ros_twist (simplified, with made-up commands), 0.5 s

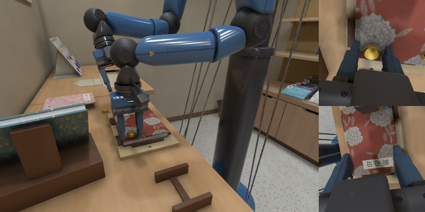R 387 90 156, -30 41 -86, 95 23 -22, 66. L 362 213 45, 1 0 -100, -98 -19 -1, 39. Base. Camera 349 662 323, -14 -90 -40, -99 16 0

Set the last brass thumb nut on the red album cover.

right_twist: {linear: {x: 0.000, y: 0.000, z: 0.000}, angular: {x: 0.00, y: 0.00, z: 0.00}}
right_gripper: {position: 0.066}
left_twist: {linear: {x: 0.001, y: 0.000, z: 0.042}, angular: {x: 0.00, y: 0.00, z: 0.00}}
left_gripper: {position: 0.039}
cmd_vel: {linear: {x: 0.000, y: 0.000}, angular: {z: 0.000}}
